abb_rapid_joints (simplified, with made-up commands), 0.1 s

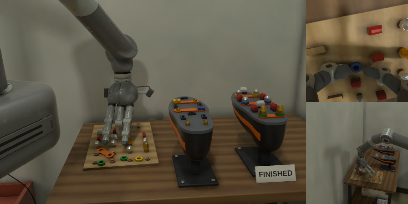R joints -29 69 -28 75 20 58 139, 680 124 19, -7 -2 -100, -96 -27 7, 22, tips 0 -24 158, 30 125 157, 0 22 161, -30 125 157. Torso joints 791. Base. Camera -159 -379 427, 86 40 -30, 41 -91 -3
MoveAbsJ [-28.6,68.5,-28.3,74.9,20.3,58.0,139.0], v10, fine, tool0;
g_MoveTo 22.0;
Set_thumb [0.0,-23.7,158.1];
Set_index [30.3,124.6,157.1];
Set_middle [0.0,21.6,160.7];
Set_ring [-30.3,124.6,157.1];
Set_torso [790.9];
Set_base [0.0,0.0,0.0];

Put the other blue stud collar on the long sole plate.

MoveAbsJ [-28.6,68.8,-28.1,74.9,20.7,57.3,139.1], v50, fine, tool0;
g_MoveTo 22.1;
Set_thumb [0.0,-23.3,158.2];
Set_index [30.3,124.7,157.3];
Set_middle [0.0,21.7,160.6];
Set_ring [-30.3,123.8,157.5];
Set_base [-0.1,0.0,0.0];
